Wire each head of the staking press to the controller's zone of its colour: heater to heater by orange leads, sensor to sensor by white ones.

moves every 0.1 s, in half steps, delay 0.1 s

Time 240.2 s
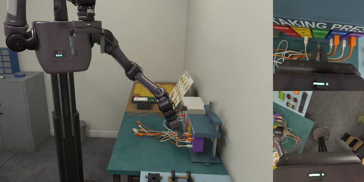C517 R448535479500600500411500455110e368455513 L565661533546589497493500400011e492581604

L510494503500500506500
L509496501499500504500
L506500500
L508502499
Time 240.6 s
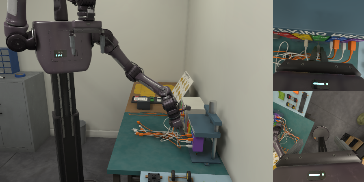C517 R448535479500600500411500455110e368455513 L567660533543590497493500400011e492582602

L508500499
L507498502
L507498502
hold
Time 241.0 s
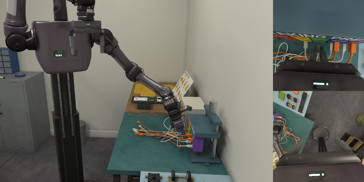C517 R447535479500600500411500455110e368455513 L568661533542591497493500400011e493582600

L506498500
hold
hold
hold
L511498500
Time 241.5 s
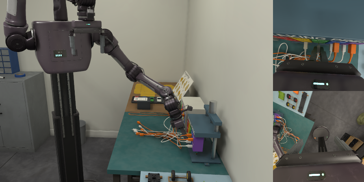C517 R448535479500600500411500455110e368455513 L569661533542591497493500400011e493582600

L520498501
L523498500
L528498500
L534498500
